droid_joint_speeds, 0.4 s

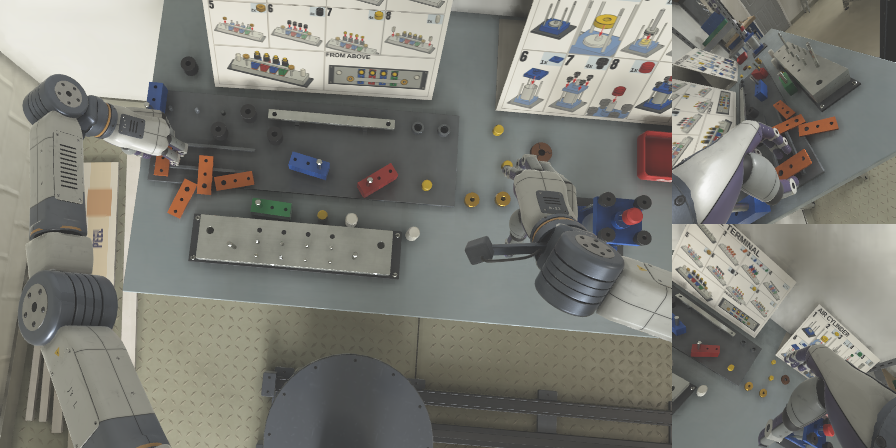R joints 93 52 -88 127 58 -83 77, 498 -162 264, 0 0 -100, 100 1 0, 96, tips 15 -12 123, 21 106 124, 4 106 125, -13 107 122, -28 104 102. L joints 56 39 -41 33 91 -91 -107, 588 421 38, 0 0 -100, 0 100 0, 34, tips 15 -23 124, 24 -71 126, 6 -72 125, -10 -40 66, -22 -39 60. Torso joints 734. Camera 325 86 1078, 16 0 -99, 9 -100 1

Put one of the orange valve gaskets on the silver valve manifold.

[0.00, 0.00, 0.00, 0.00, 0.00, 0.00, 0.00, 0.00, 0.000, 0.000, 0.000, 0.000, 0.000, 0.000, 0.000, 0.000, 0.000, 0.000, 0.000, 0.000, 0.000, 0.000, 0.000, 0.00, -0.02, 0.00, -0.04, -0.01, 0.01, -0.02, 0.65, 0.000, 0.000, 0.000, 0.000, 0.000, 0.000, 0.000, 0.000, 0.000, 0.000, 0.000, 0.000, 0.000, 0.000, 0.000, 0.000]
